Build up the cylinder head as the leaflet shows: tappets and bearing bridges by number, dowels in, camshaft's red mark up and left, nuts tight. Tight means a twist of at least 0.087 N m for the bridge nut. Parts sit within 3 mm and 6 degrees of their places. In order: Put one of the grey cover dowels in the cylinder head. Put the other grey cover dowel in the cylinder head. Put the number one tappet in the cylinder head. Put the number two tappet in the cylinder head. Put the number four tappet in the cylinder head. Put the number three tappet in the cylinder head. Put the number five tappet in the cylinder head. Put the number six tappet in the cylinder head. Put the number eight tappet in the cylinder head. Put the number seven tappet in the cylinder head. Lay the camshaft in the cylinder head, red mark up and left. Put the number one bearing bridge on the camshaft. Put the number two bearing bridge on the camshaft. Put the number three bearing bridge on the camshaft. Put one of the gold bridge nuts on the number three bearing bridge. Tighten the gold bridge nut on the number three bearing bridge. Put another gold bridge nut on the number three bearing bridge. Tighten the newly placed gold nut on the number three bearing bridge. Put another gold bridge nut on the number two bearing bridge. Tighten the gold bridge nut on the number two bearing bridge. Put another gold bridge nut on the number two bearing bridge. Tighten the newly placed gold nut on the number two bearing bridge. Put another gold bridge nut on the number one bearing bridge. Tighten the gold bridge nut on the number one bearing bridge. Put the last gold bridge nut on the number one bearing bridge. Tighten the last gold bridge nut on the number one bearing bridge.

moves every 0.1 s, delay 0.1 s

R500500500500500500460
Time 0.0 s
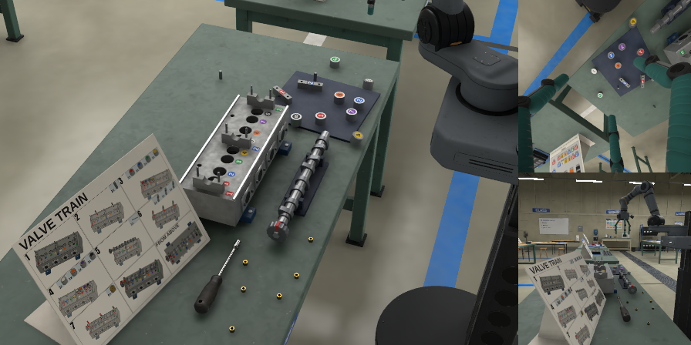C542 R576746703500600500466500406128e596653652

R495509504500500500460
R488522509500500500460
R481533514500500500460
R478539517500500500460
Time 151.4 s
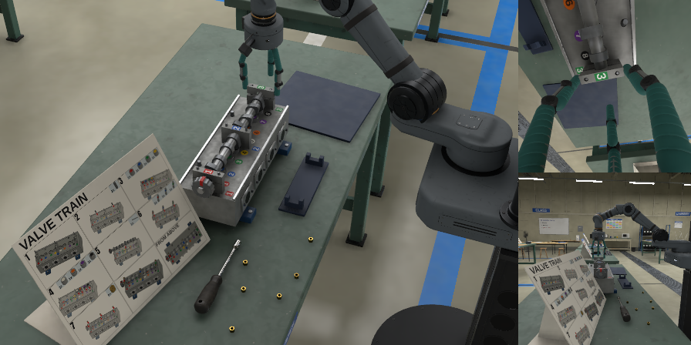C542 R502792670502600504402503480088e545703631

hold
hold
R501502500500500500510
hold
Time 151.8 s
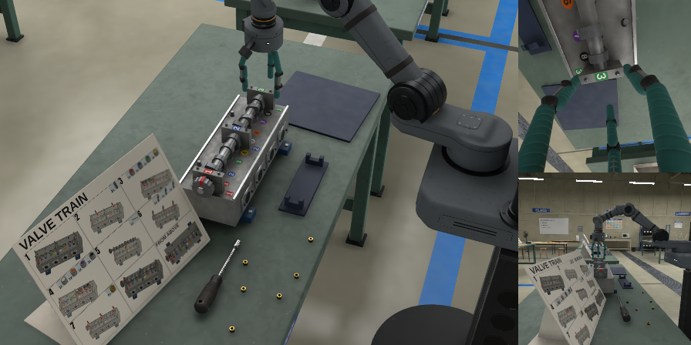C542 R502793670502600504402503480088e545703632

hold
hold
hold
hold
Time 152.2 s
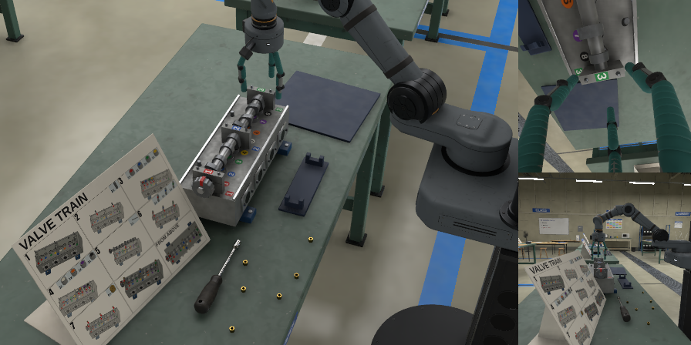C542 R502793670502600504402503481098e545703632

R500493497500499500500e504495500
R502481491500496500500
R506477480500492500460
R509483466499487499460
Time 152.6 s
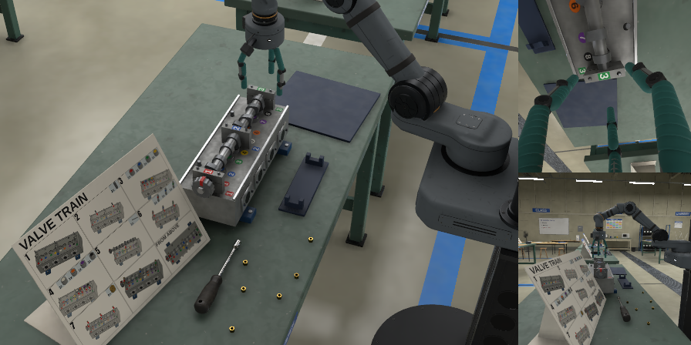C542 R503787665501600504403502474098e548697628

R509490459499483499460
R510495458499482499460
R511499457499482499460
R511503457498483499460
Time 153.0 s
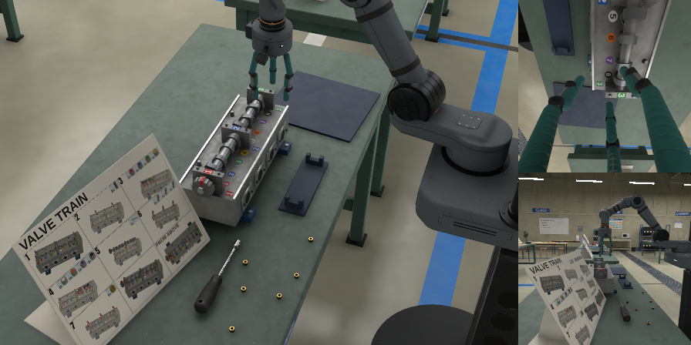C542 R507784650501600504412503453072e553690619

R511508457498483499460
R511511458499483499461
R511513458499483499500
R511515459499483499500
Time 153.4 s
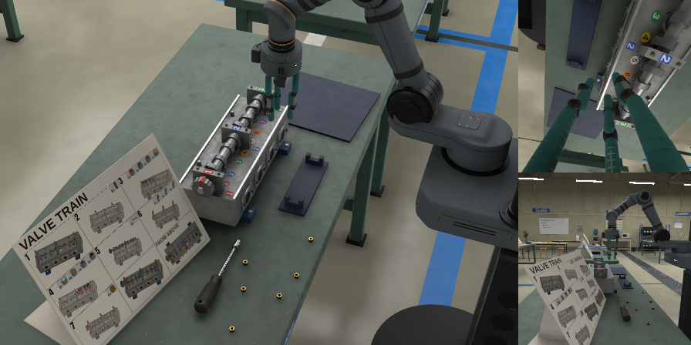C542 R513789629500600503430503429032e558683606

R510517458499482499500
R510518458499482499500
R511519458498483499500
R511519458498483499500
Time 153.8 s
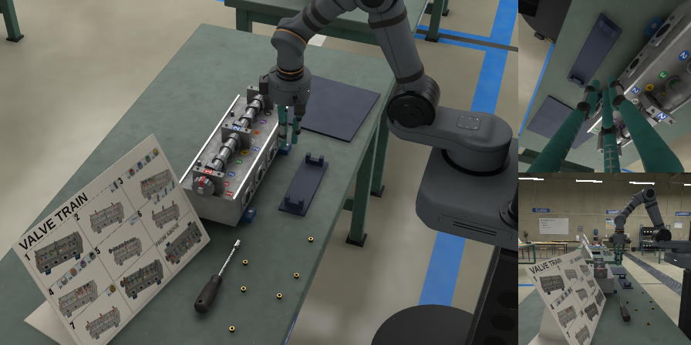C542 R518796612501600503449503414020e559682599

R511518459499483500500
R511518458499483500500
R511519458499483500500
R510519459499483500500
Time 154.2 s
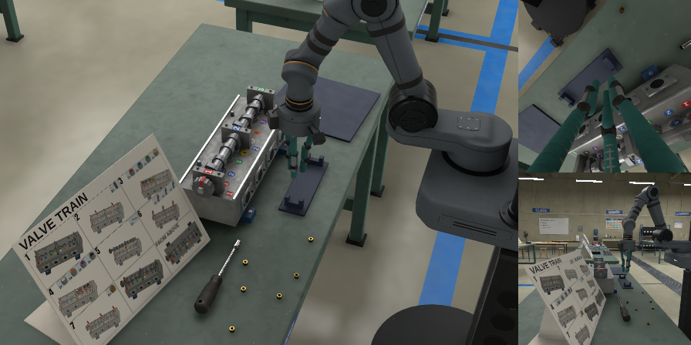C542 R523804594501600502474502404020e557682591

R510519459499482499500
R511519458499482499500
R511519459499483500500
R510518459499484501500
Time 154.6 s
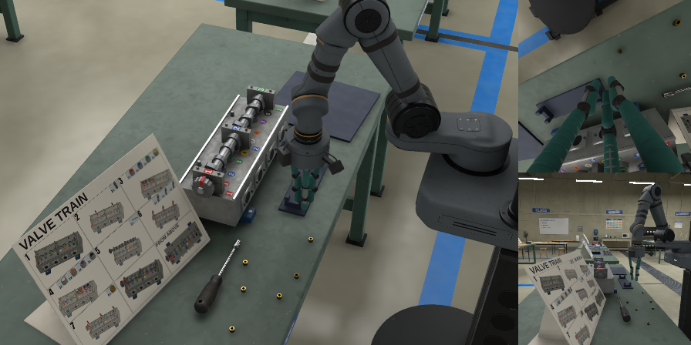C542 R528813575501600502501502400020e551684579

R509518465499486500500
R507518475499489500500e487513482
R503514486499494500500
R502506497
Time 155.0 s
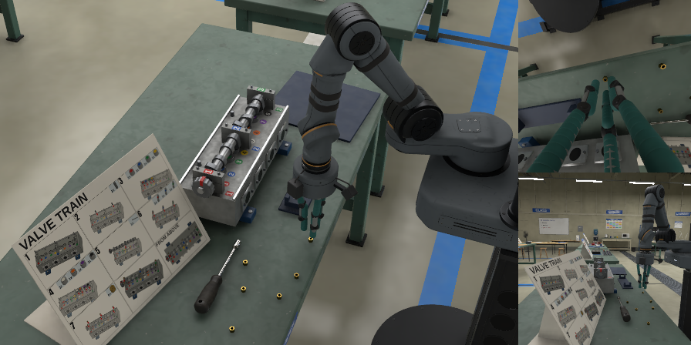C542 R532821562501600501521501402020e544690566

R501501499499500500500
hold
hold
hold
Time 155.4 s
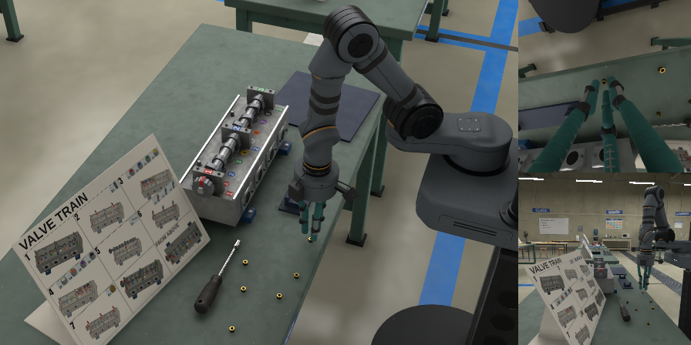C542 R532822561501600500521500402020e544690566

hold
R499508501
R499516502
R499515502
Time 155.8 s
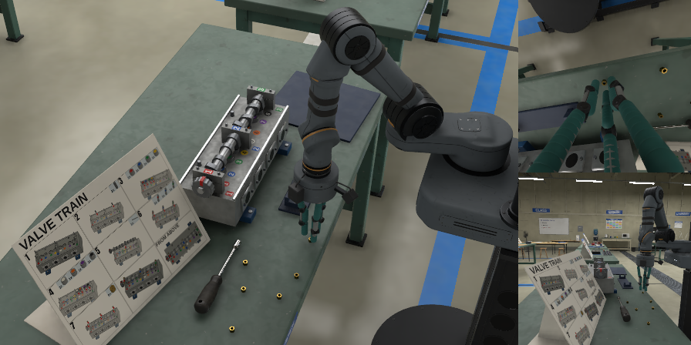C542 R532825562501600500521500402020e540693565

R499510500
R500505499
Re505503505
hold
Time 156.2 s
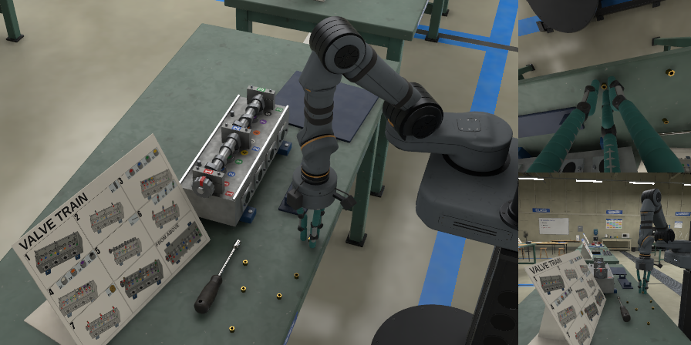C542 R532828562501600500521500402020e538696565

R501500502500500500480
hold
hold
hold
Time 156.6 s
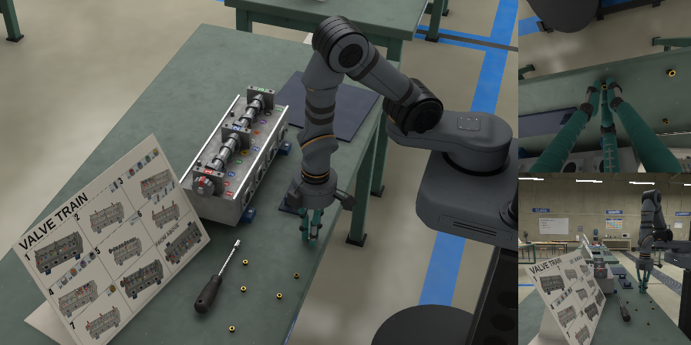C542 R532828562501600500521500402010e539696566

R500500500
hold
hold
hold
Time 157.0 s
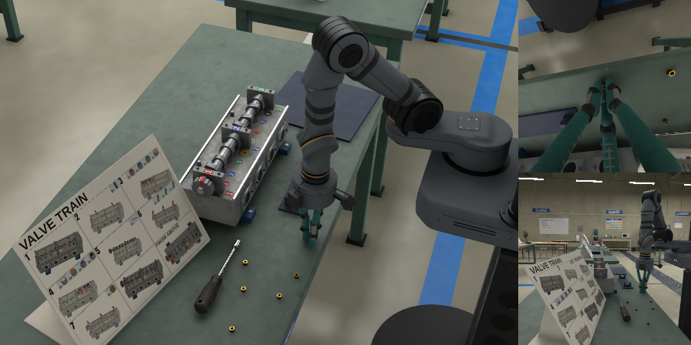C542 R532828562501600500521500402009e539696565

hold
hold
hold
hold
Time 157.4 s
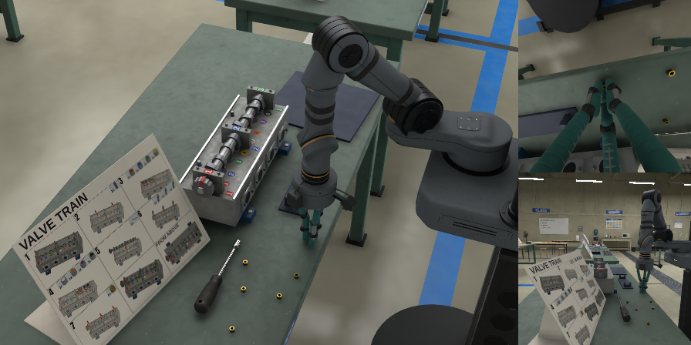C542 R532828562501600500521500402008e539696565

R498486509500496500500
R496473519500491500500e526478530
R494470530500487500500e530481541
R492473538500484500500e526487544
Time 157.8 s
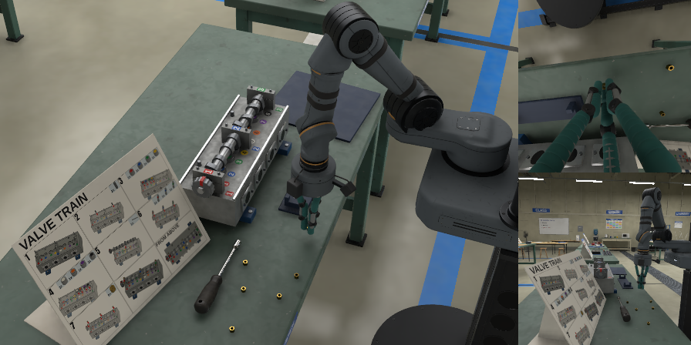C542 R530819570500600501533500405008e547689576

R490475540500482500500e523490542
R490475540500481500500
R490475541500481500500
R490475541500481499500
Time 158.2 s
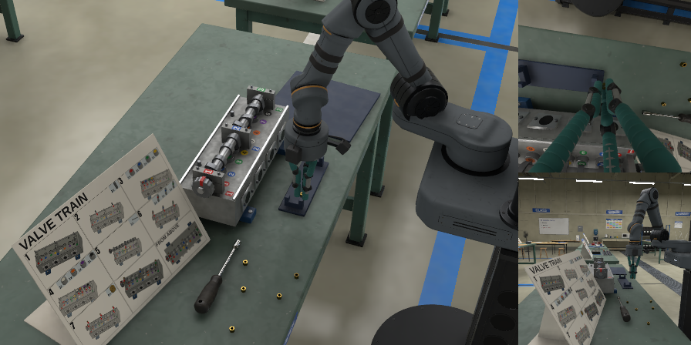C542 R525808587500600500558500418008e557684594

R490475542501482499500
R490476541501482500500
R490475541500481500500
R490475541500481500500
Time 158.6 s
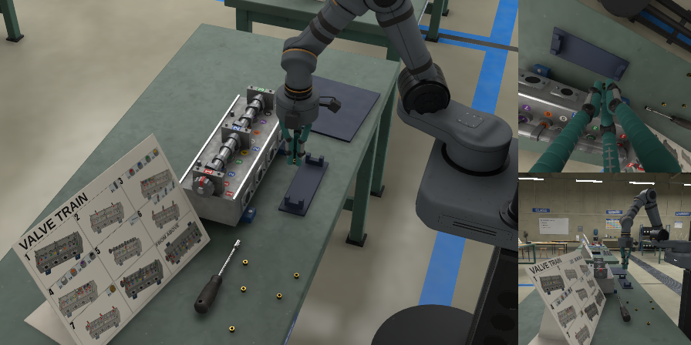C542 R521796605501600499578499438008e564683605

R490476541501482500500
R490477541501482500500
R490479541501481500500
R490481542500481500500
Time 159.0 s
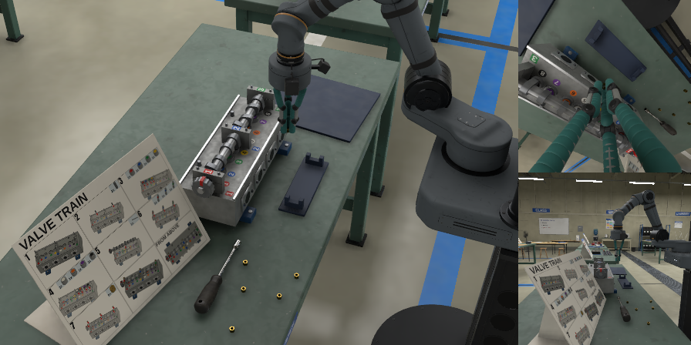C542 R516786623501600500593499463008e566683613

R490484541500482500500
R490487541500481501500
R490493541501481501500
R490499542501482500500
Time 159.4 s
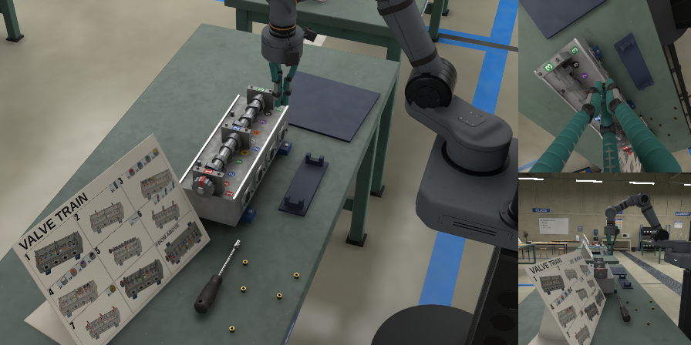C542 R512780641500600499600499491008e563687622

R490504541501482500500
R490507540500482501500
R492510534500485501500
R494512527501488501500
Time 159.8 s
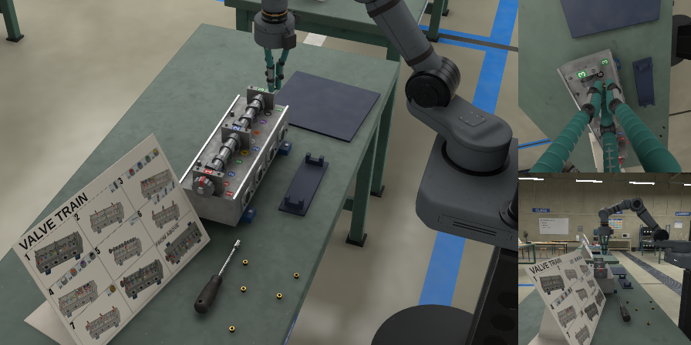C542 R507783658501600498599499516008e557695632

R496509515502493501500
hold
hold
hold
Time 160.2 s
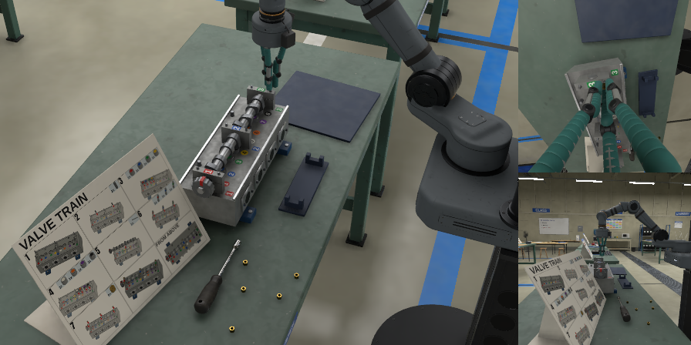C542 R506785662500600500597500522008e556696634

R500503500499495500500
R500506500499490500500
R500507499500493500500
R500506499500500500500
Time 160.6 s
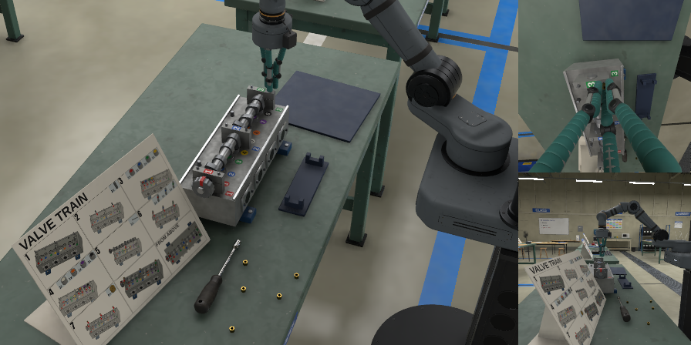C542 R506787662500600499595500532008e556697635

R500503499500514500500
R500502499500529500500
R500502499500544500500
R500502499499554500500
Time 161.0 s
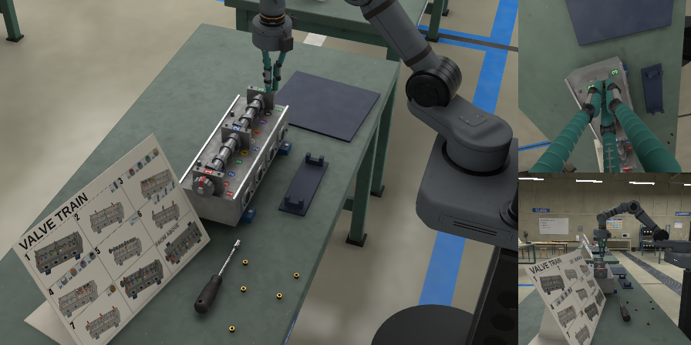C542 R506788662500600500600500491008e555697634

R500502499499557500500
R500502499499558499500
R500502499499558499500
R500502499500558500500
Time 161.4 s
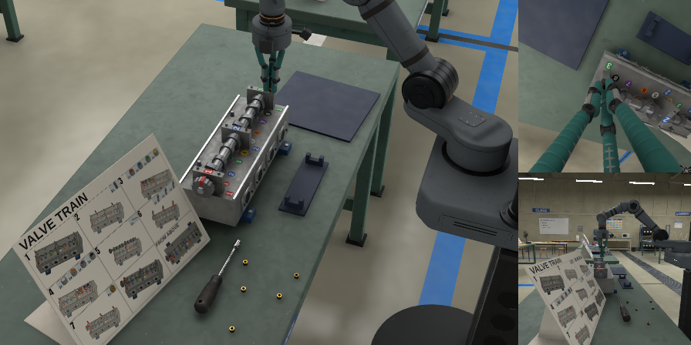C542 R506788662500600500557500418008e554696633

R500502499500558500500
R500502499499558500500
R500501499499559500500
R500501499500559500500
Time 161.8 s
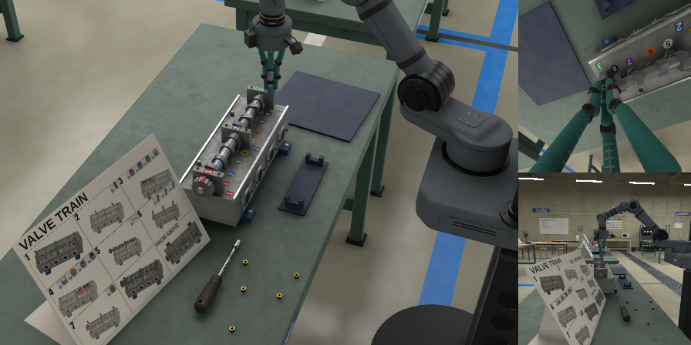C542 R506788662500600500472500404008e553695632

R500501499500558500500
R500501499499557500500
R500501499499558500500
R500501499500558500500
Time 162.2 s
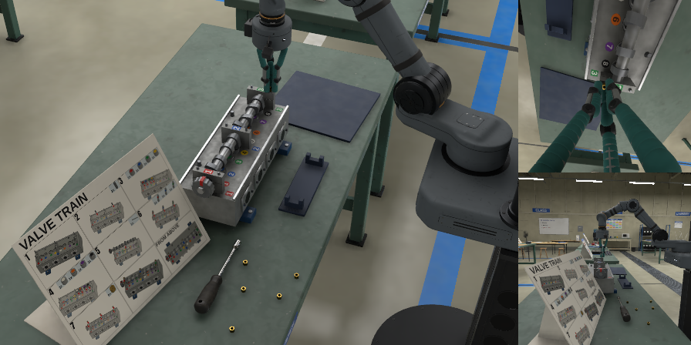C542 R506788662500600500408500461008e552695630

R500501499500558499500
R500501499500557499500
R500501499500557500500
R500501499500558500500
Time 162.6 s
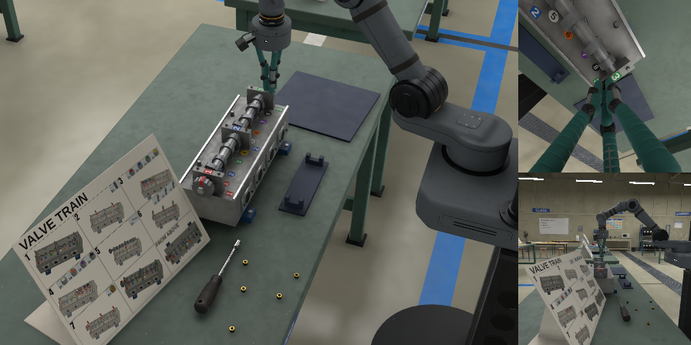C542 R506788662500600500411500546008e550695628

R500501499500558500500
R500501499500558500500
R500501499500557500500
R500501499500555499500e498501499
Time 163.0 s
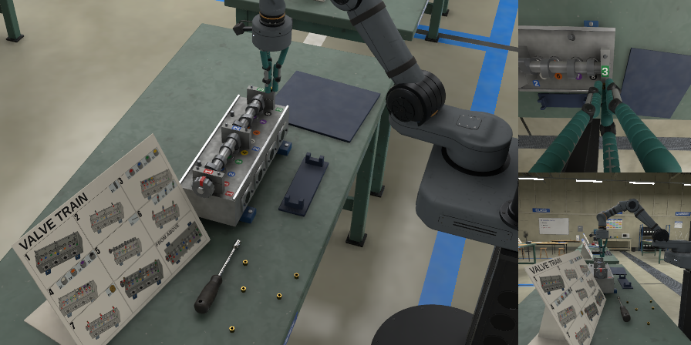C542 R506788662500600500479500598008e549696626

R500501499500544499500
R500501499499530500500
R500501499499516500500
hold
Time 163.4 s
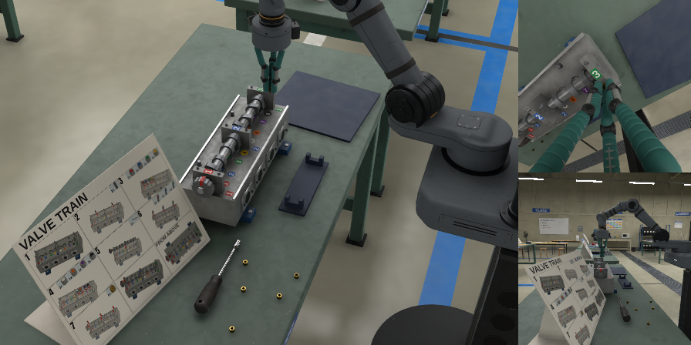C542 R506788662500600500528500596008e549696626

R500501499500500500500
hold
hold
R500501499500499500510
R500501499500499500508
